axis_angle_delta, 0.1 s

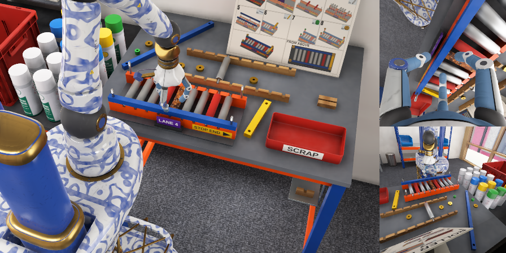R 341 -105 109, 0 0 -100, 100 7 0, 55, tips 0 -36 146, 31 18 147, -30 18 147. Base. Camera -529 -518 1077, 61 25 -75, 36 -93 -1

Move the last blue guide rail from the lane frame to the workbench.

position: 0.0 0.0 0.0; rotation: -0.60 0.80 -0.09 0.2; gripper: 5.5; thumb: 0.0 -0.1 0.0; index: 0.0 0.0 0.0; middle: 0.0 0.0 0.0
base: 0.0 0.0 0.0
